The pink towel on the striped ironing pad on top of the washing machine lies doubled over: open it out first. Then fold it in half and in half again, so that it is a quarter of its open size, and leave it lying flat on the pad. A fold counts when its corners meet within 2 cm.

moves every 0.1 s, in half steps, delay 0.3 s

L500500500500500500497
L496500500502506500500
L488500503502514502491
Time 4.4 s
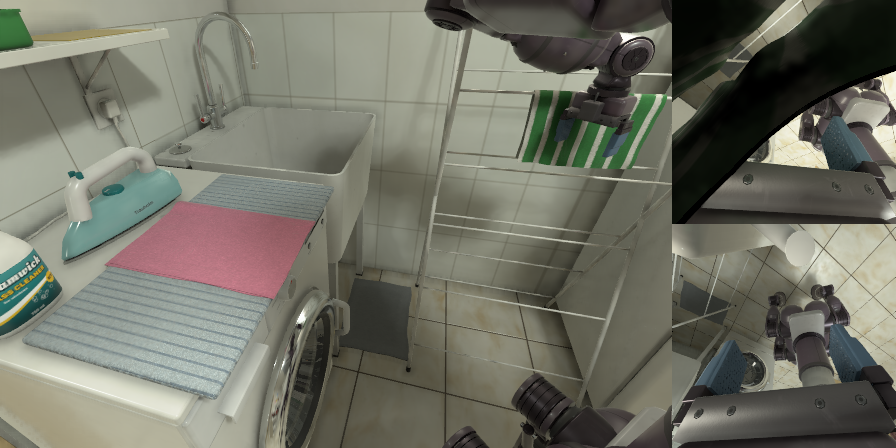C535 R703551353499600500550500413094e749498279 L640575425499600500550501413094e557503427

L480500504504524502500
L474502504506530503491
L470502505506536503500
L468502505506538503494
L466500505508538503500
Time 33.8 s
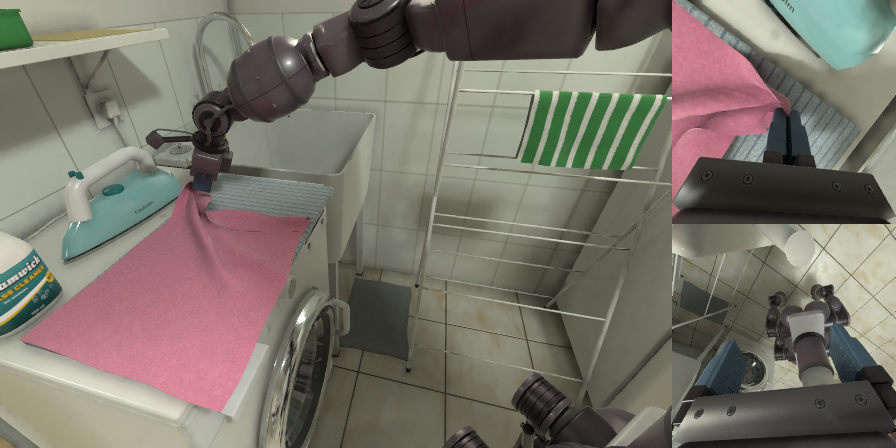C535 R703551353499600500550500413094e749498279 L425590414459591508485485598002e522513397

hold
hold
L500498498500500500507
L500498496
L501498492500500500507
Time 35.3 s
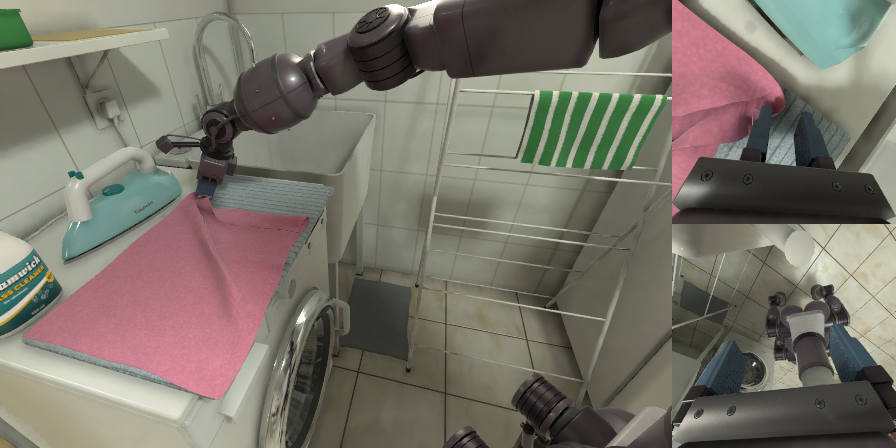C535 R703551353499600500550500413094e749498279 L423594422452587510484480597028e522520394

L510440499498504496500
L522446482493508489500
L535460471488514481500
L547474466486518475500
L551482461485518471500
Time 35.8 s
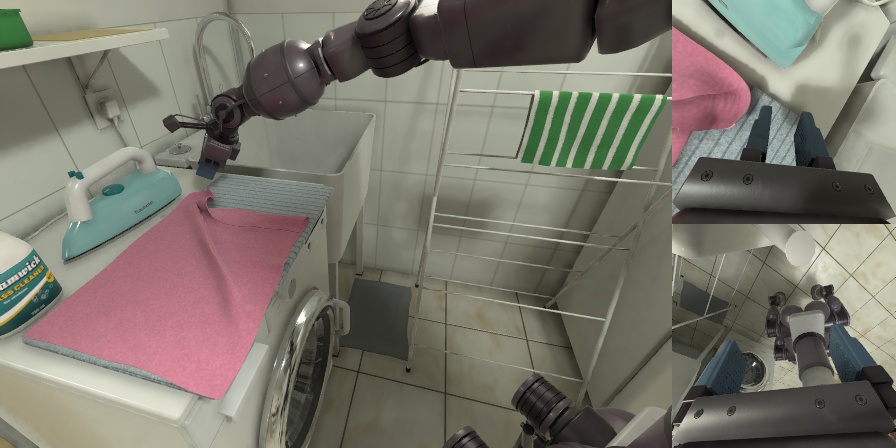C535 R703551353499600500550500413094e749498279 L423585429445583512487478597028e525514401

L551484459485518471500
L551484459485520471500
L555486461485520471503
L563488460486518475500
L570492457488516477508
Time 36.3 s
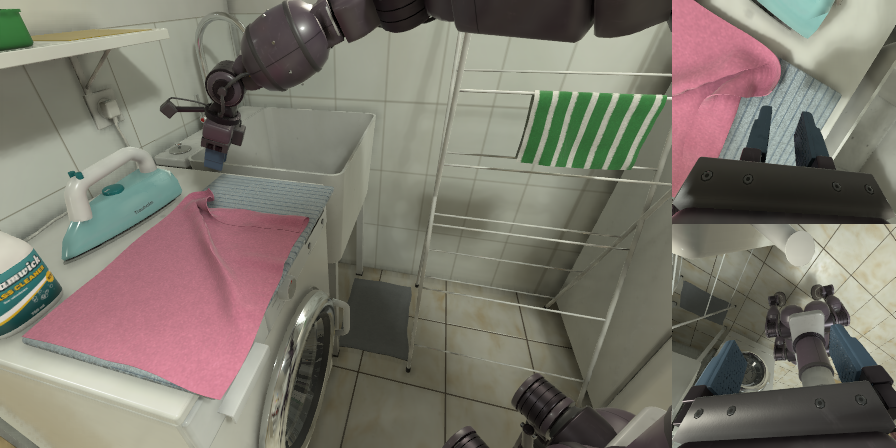C535 R703551353499600500550500413094e749498279 L434577420465593508499491600028e529499407

L584498456492514481500
L594502455495514484509
L601506459497514486500
L599508459497512486505
L593508461497512486500
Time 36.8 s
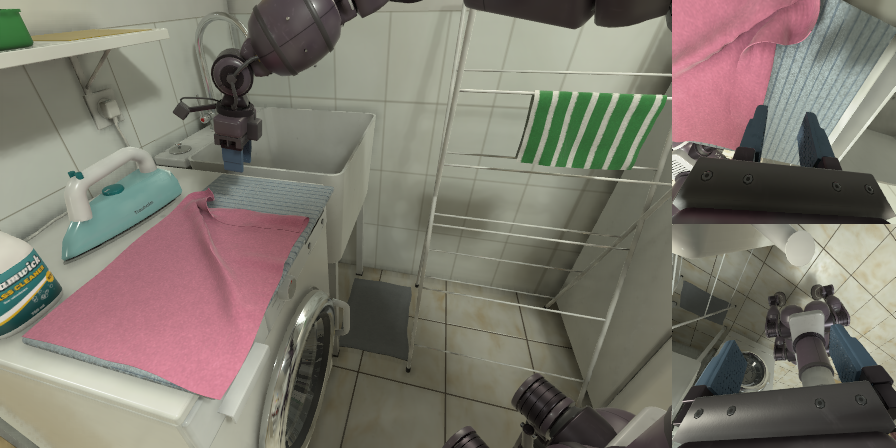C535 R703551353499600500550500413094e749498279 L452574409486599502514500599036e535489412

L583508464497512486500
L566506472497508490500
L547506482497504492500
L523504490
L506502495500502498503
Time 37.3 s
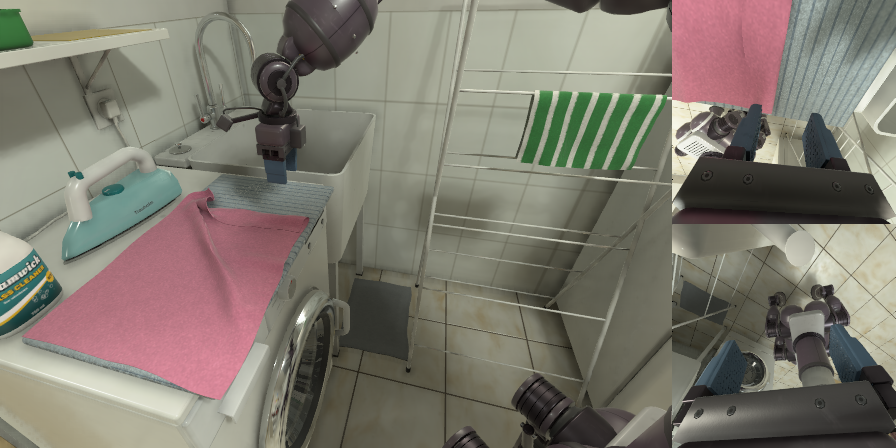C535 R703551353499600500550500413094e749498279 L476576399497600501525500597048e544478417

hold
hold
L500500500
hold
hold
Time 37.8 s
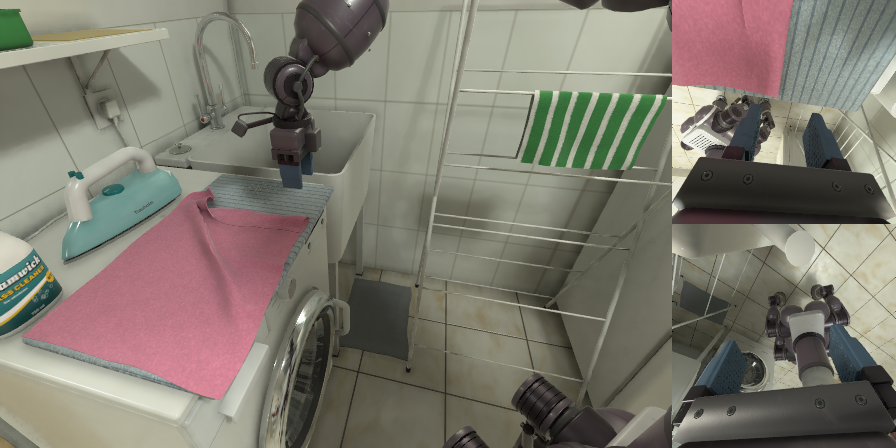C535 R703551353499600500550500413094e749498279 L482576396500600501528499596051e546476417

L500504496500492500500
L497510492500484500495
L495516488500476500500
L495520486500470500493
L495522486498468500500
L495524484498466500500
L495522484500466502500
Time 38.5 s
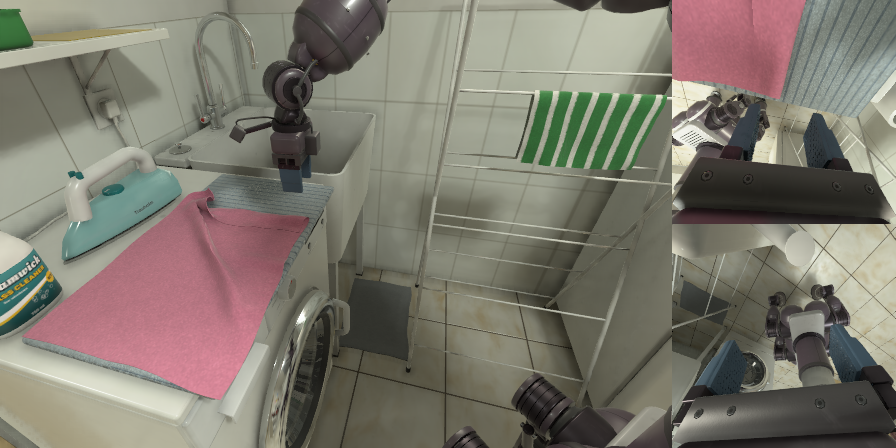C535 R703551353499600500550500413094e749498279 L482578395500600500518499598051e545477417

L495522484500466502495
L495522484500466500500
L495524486500468500500e490526497
L495534486500474500500e490530497
L497544492500484500500e488534495
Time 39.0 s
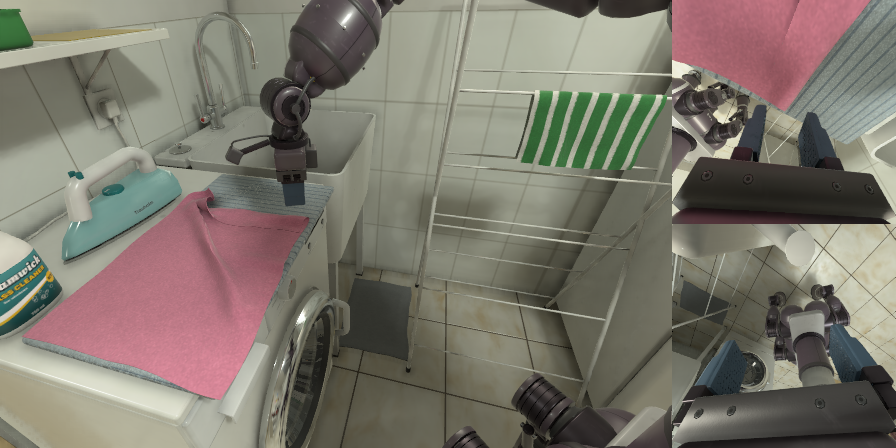C535 R703551353499600500550500413094e749498279 L480584391500600500487500599039e542482416

L498544496500492500500
L500540498
L502530500
L502522500
L500512500
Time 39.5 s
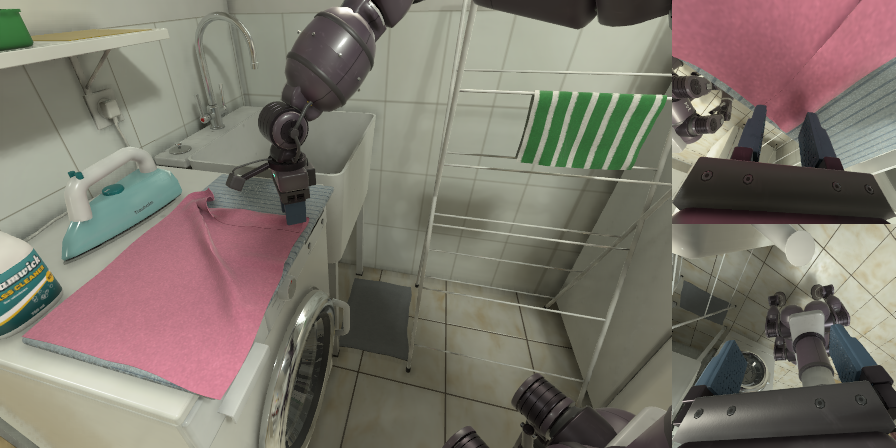C535 R703551353499600500550500413094e749498279 L479594388500600500467500595039e538490415

L500504500500500500497
hold
L500504502500500500490
L500504502500500500490
L500504502500500500490
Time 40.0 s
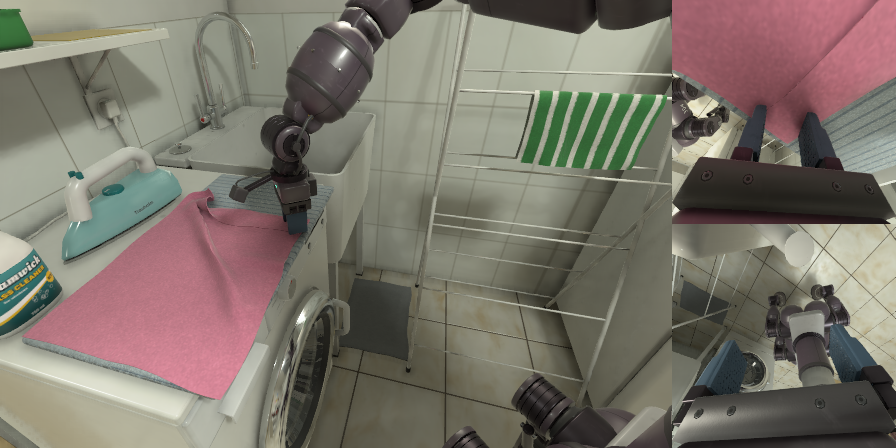C535 R703551353499600500550500413094e749498279 L479598388500600500467500594039e537493414

L500504500500500500503
hold
hold
hold
hold
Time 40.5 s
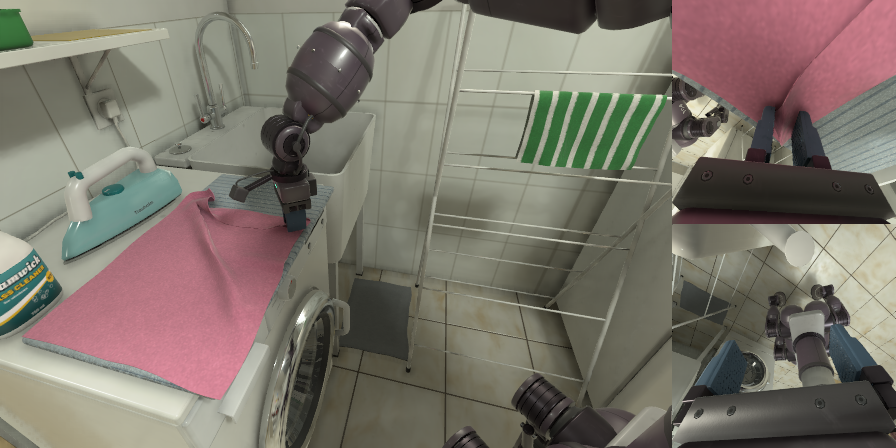C535 R703551353499600500550500413094e749498279 L479598388500600500467500594022e537493414

L500504500500502500492
hold
L500504502
hold
hold
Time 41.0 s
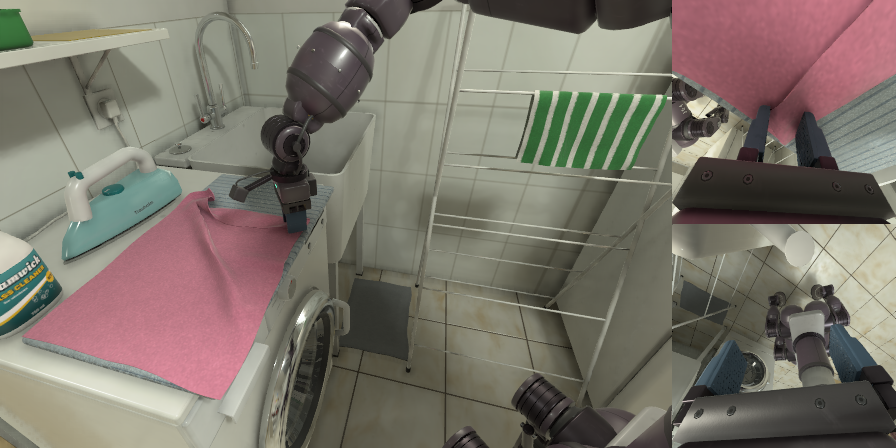C535 R703551353499600500550500413094e749498279 L479598388500600500467500595032e537493414

hold
L500504500500500498494
L500504502
hold
hold
L500504502500500500493
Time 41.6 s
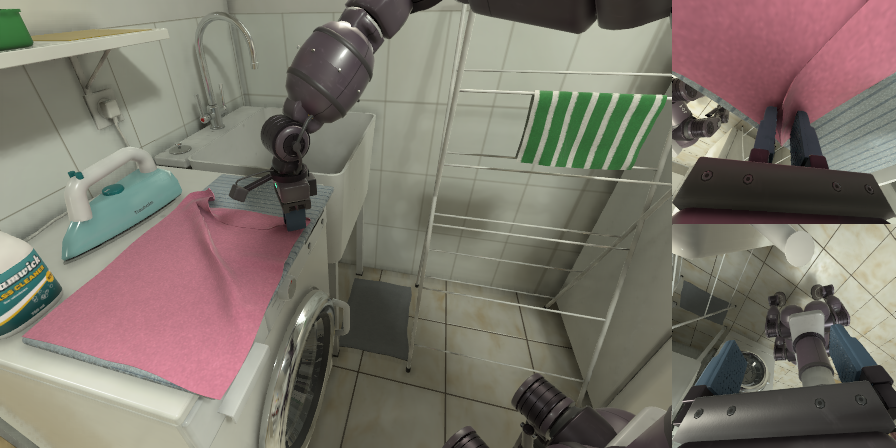C535 R703551353499600500550500413094e749498279 L479598389500600500467500595018e537493414

hold
L500504502500500500494
L500504502500500500494
L500502504
L498500504
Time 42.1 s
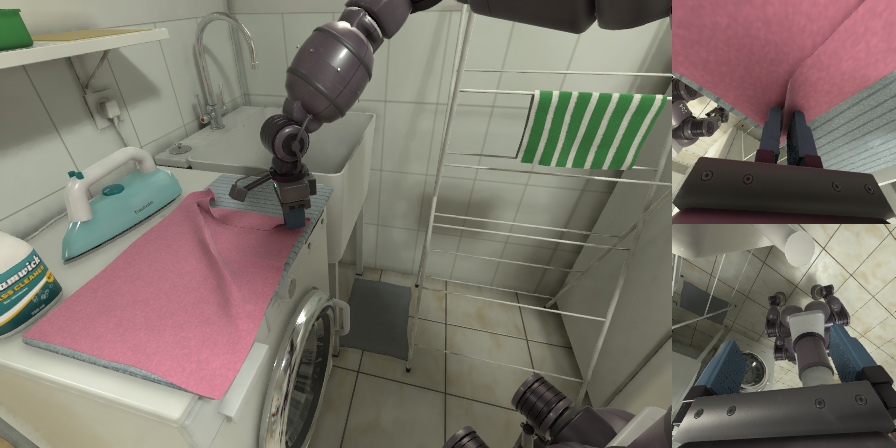C535 R703551353499600500550500413094e749498279 L479598389500600500467500595012e537493414

L498498504
L498496502
L500492502
L499482506
L497472510
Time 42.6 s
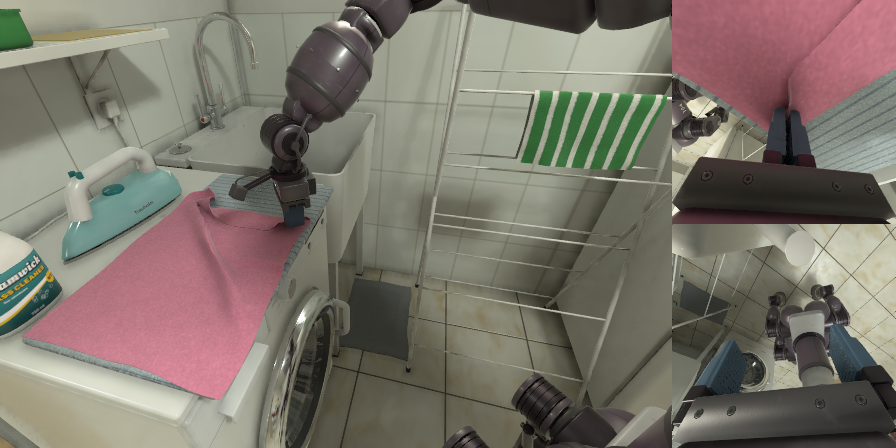C535 R703551353499600500550500413094e749498279 L479598389500600500467500594003e537493414

L495464512
L495466512
L497478508
hold
hold
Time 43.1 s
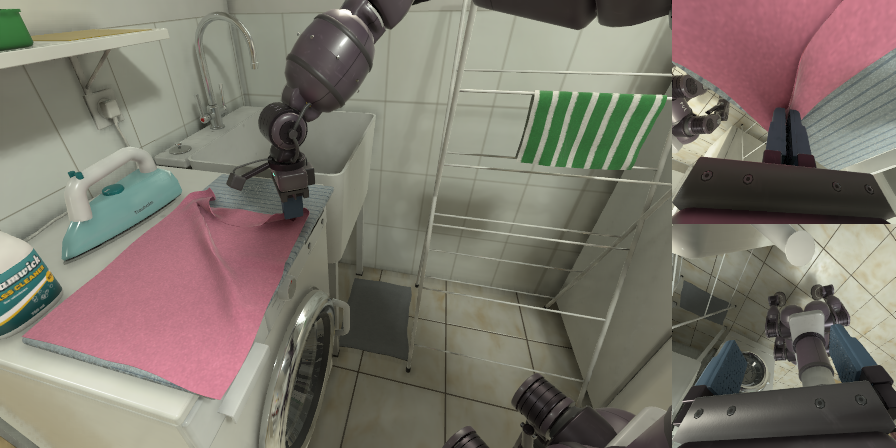C535 R703551353499600500550500413094e749498279 L478593391500600500467500595003e539489415

hold
hold
L502490500500510500500
L506480499500520500500
L508472497500528500500
L510470497500534500500
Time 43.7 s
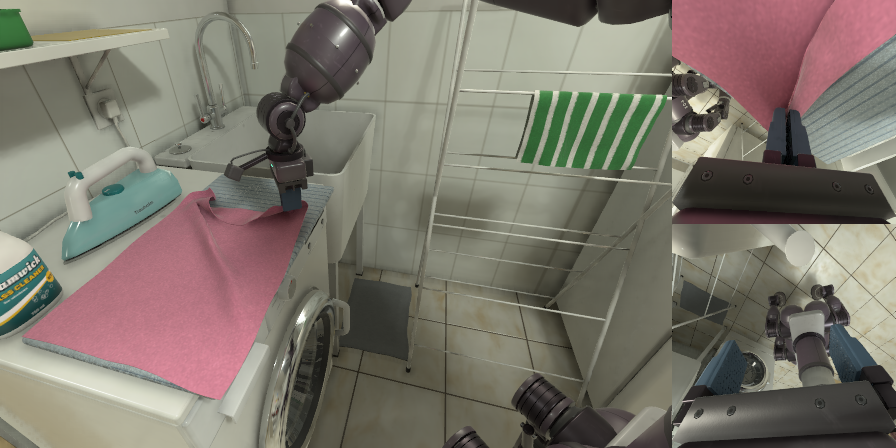C535 R703551353499600500550500413094e749498279 L478590392500600500467500595003e540487415

L510470499500536500500
L512472501498538500500
L512480505498538498500
L511490507500536498500
L511498509500536500500
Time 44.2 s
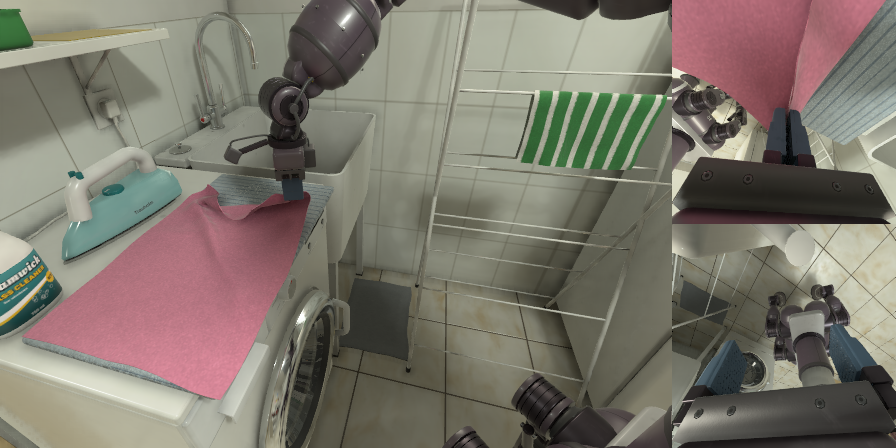C535 R703551353499600500550500413094e749498279 L480583392500600500493500600003e542482416

L511500511500536500500
L513508513500536500500
L513516515500536500500
L513530515500538500500
L511540515500538500500
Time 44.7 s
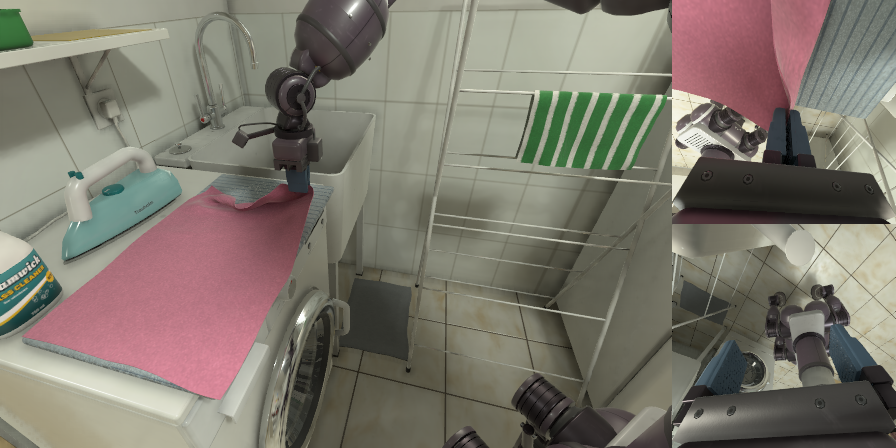C535 R703551353499600500550500413094e749498279 L483580394500600500527500596003e545478417

L513546513500536498500
L513544513500536498500
L515540515500534500500
L518534516500530502500
L524526520500526500500
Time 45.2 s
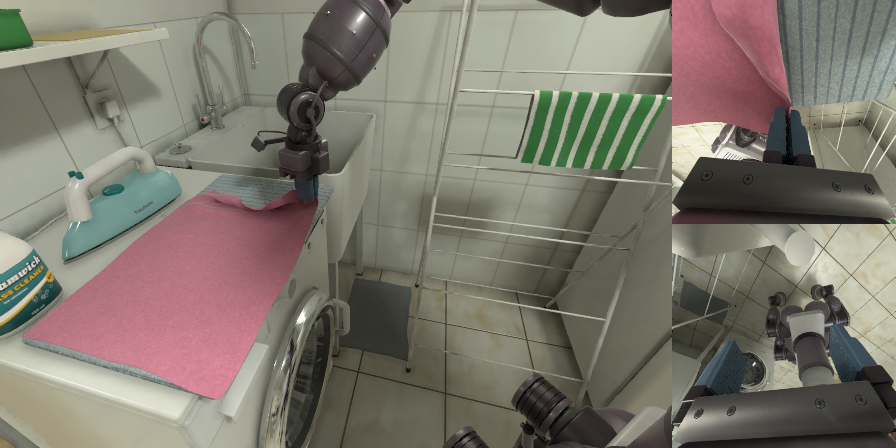C535 R703551353499600500550500413094e749498279 L486588398500600500557500582003e544481418

L526520522500520500511
L517510514500512500500
L507504505
hold
L500500500500498500509
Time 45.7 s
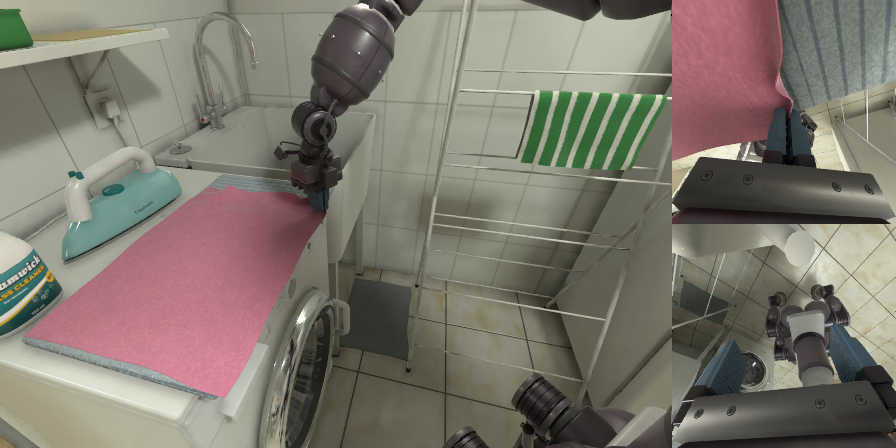C535 R703551353499600500550500413094e749498279 L492597402500600500577500564003e544483418

L498498498
L494498497500500500507
L489498493
L489498493
L491498493
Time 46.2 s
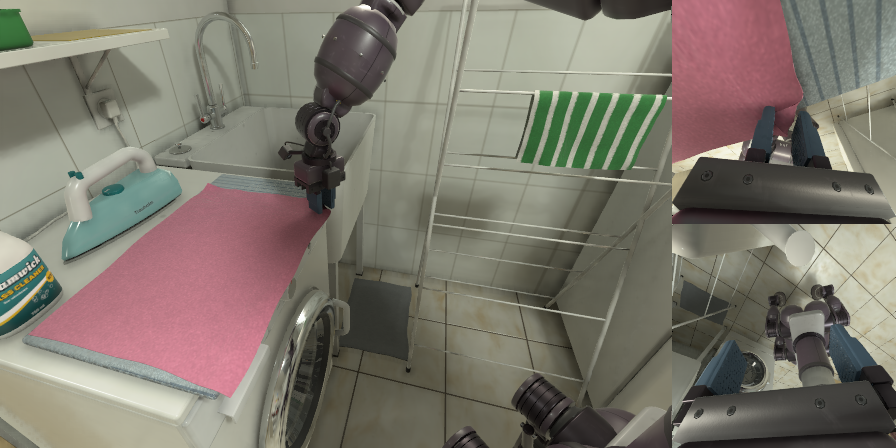C535 R703551353499600500550500413094e749498279 L493597403500600500578500563023e545483418

L496498496
L513498509
L532498521
L545500530
L547502532
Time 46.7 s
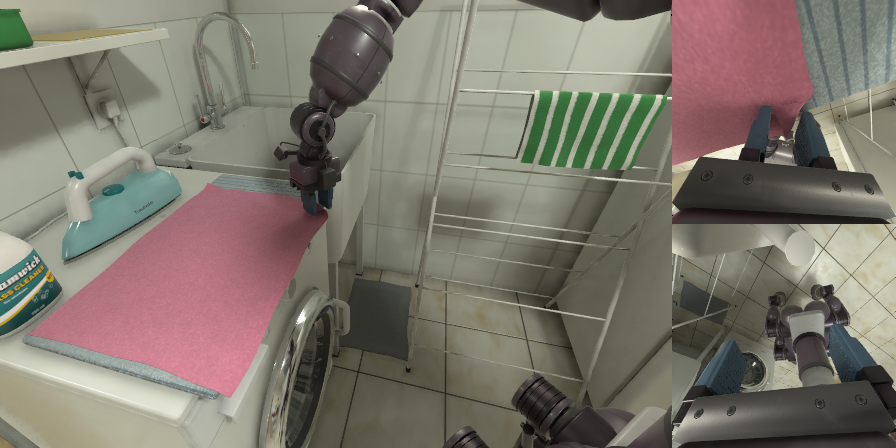C535 R703551353499600500550500413094e749498279 L491597401500600500578500563030e544484418

L536508525
L524514516
L511512507
L502500502
L500476500
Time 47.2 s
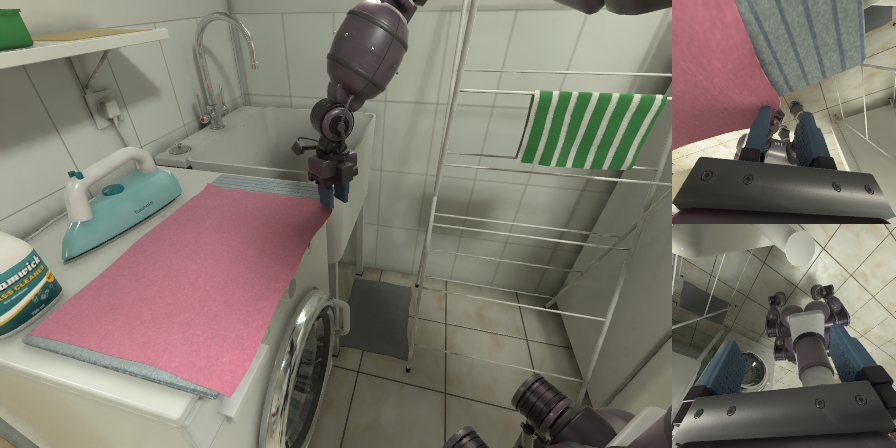C535 R703551353499600500550500413094e749498279 L500597408500600500578500563030e548479419

L496450500
L486436501500492500500
L472438501500482500500
L452448500500474500500
L436456500500466500500
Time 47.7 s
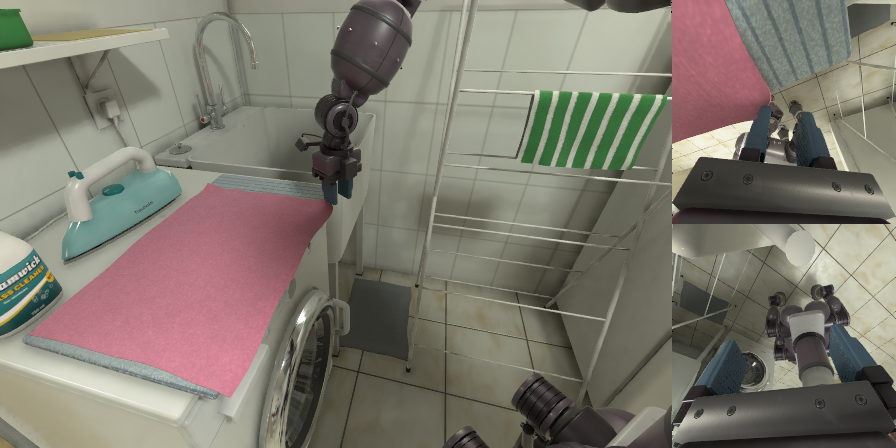C535 R703551353499600500550500413094e749498279 L501593409500600500578500563030e550476420

L430462500500462500500
L426468499500460500505
L416478500502462500500
L407486498502462500510
L403494497500462500500
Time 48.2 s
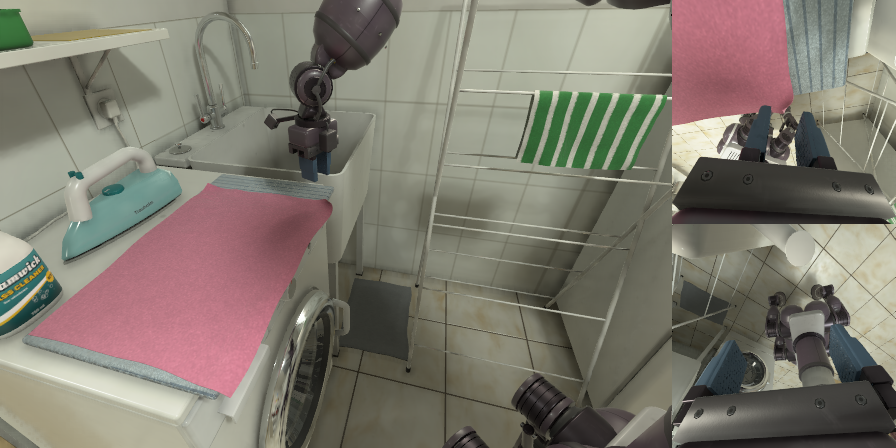C535 R703551353499600500550500413094e749498279 L488580409500600499559501580030e550473419

L401498495500460502514
L401502497500460502500
L401502497500462502504e440570457
L405502497502464502500e443572451
L413502498502468502500e438564439
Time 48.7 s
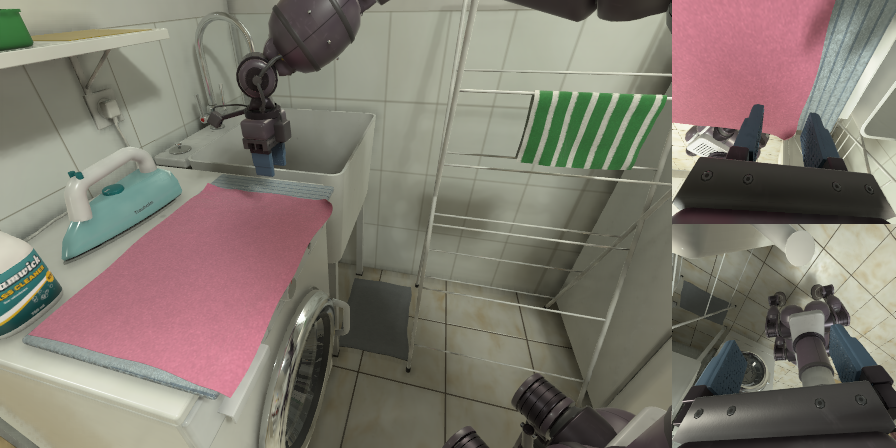C535 R703551353499600500550500413094e749498279 L464576408500600499528500596044e538485414

L434500498502474502500e449550444
L454498498502482502500e464534455
L478500500e480518476
L492502501500498500503e493506489
L498500502
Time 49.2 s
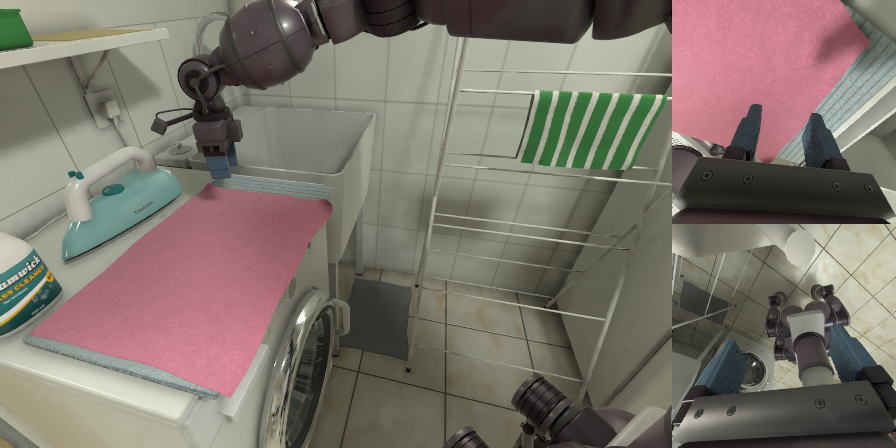C535 R703551353499600500550500413094e749498279 L442576407500600499497501600048e523502400

hold
hold
hold
hold
L514504499500508500496
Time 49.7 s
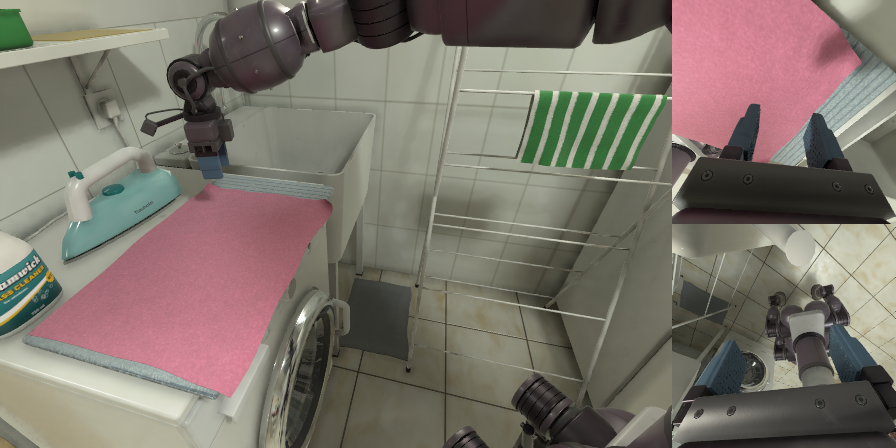C535 R703551353499600500550500413094e749498279 L439576408500600500493500600051e521505397

L530508495502518500492
L544510494502528500500
L554510493502534500487
L560512493500536498500
L562512492500538498495
L560514493502538498500
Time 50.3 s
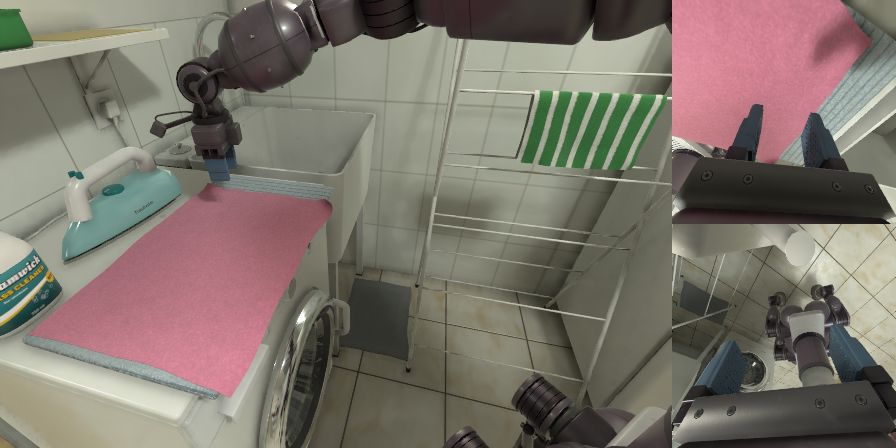C535 R703551353499600500550500413094e749498279 L444578407500600501505499600043e525501402

L560514493502538498495
L559512491500538498500
L562512492500540498495
L562514492502540498500
L559514491502538500495
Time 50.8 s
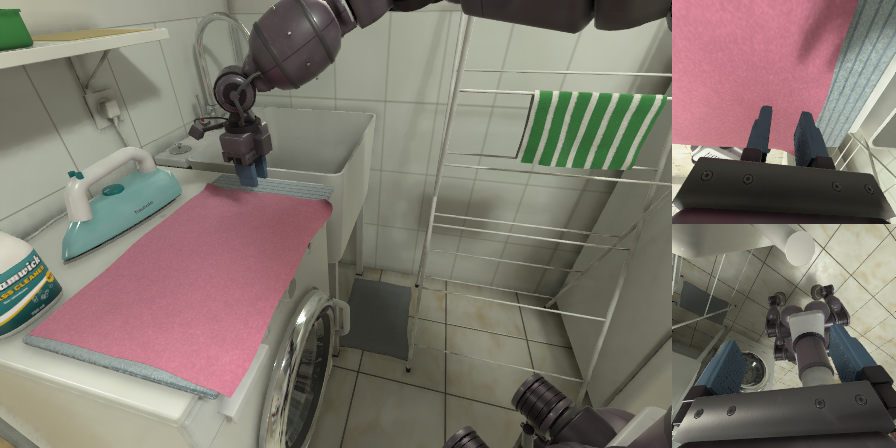C535 R703551353500600500550500413094e749498279 L460581405502600502538497592028e534492411

L560514493502538500500
L560512493502538498496
L558514493502538498500
L554518493500536498500
L542528494500526498500
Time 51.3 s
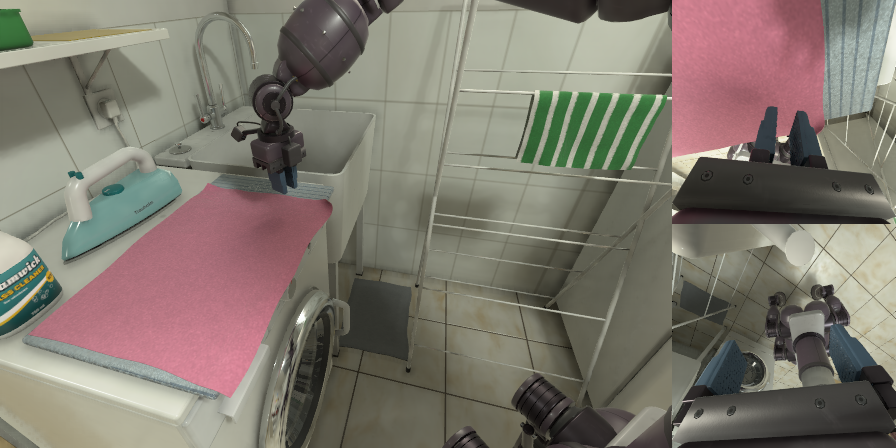C535 R703551353499600500550500413094e749498279 L476585402503600503568496573018e541484416

L526538496500516498500
L512546497
L504544500500502500497
L500536500500500500497
L498526500
